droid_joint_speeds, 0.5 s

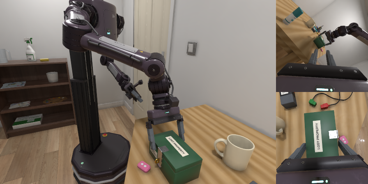R joints 60 56 -76 67 -57 -31 -37, 578 -485 874, 27 -32 -91, -77 -63 0, 110. L joints -18 -5 -32 83 -21 14 -147, 382 -190 893, 64 -77 0, -45 -38 81, 28. Torso joints 813. Camera 595 -937 1233, -26 89 -36, 96 29 2

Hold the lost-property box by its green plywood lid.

[0.00, -0.01, 0.00, -0.01, 0.00, 0.00, 0.00, 0.20, 0.00, 0.00, 0.00, 0.00, 0.00, 0.00, 0.00, 0.75, 0.000]
